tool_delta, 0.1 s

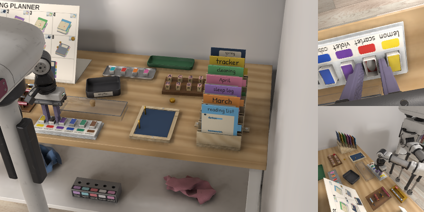R -405 945 1272, 0 100 0, -98 0 22, 27. Base. Camera 973, -2 58 81, 100 4 0

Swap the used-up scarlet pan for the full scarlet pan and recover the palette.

R500500500500500500486 B500500500
